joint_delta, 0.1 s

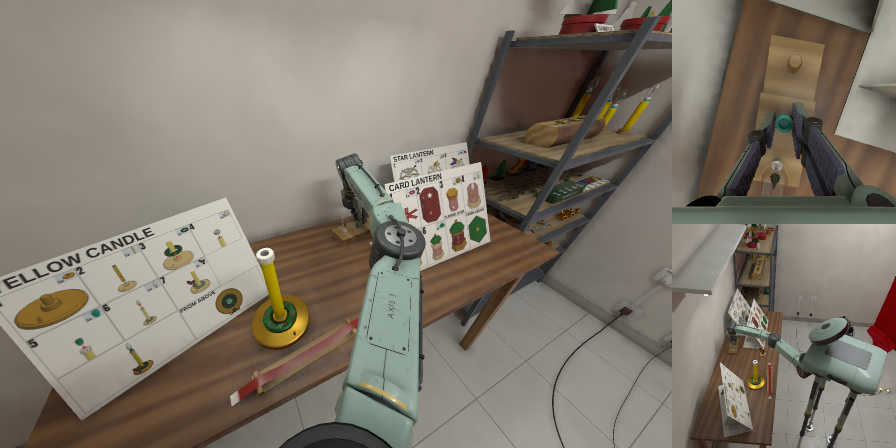R joints 25 93 -86 42 74 -88 -115, 966 -92 835, 19 -20 -96, -74 -67 -1, 21. Torso joints 597. Base. Camera 244 0 1342, 81 0 -59, 0 -100 0

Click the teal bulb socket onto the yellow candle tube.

R492525516484503474487479
